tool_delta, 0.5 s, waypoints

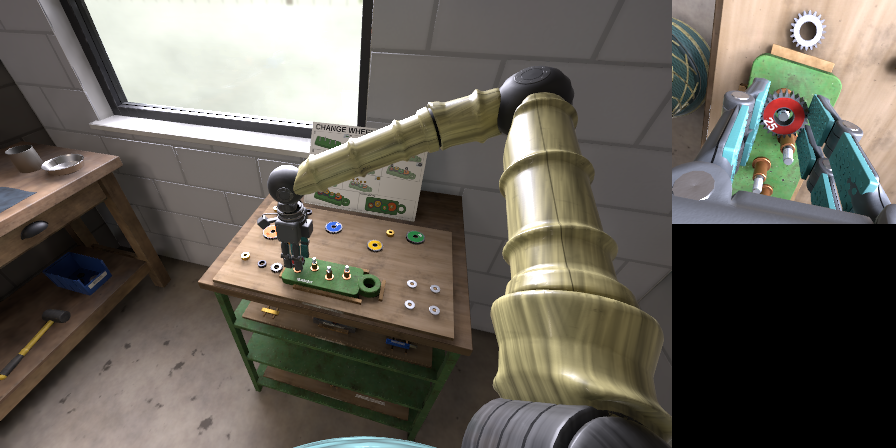R -108 589 565, 1 100 0, 27 0 96, 36. Base. Head -29 40. Camera 675, 0 64 77, 100 0 0

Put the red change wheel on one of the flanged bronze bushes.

R500500526500500500464 B500500500 E500500
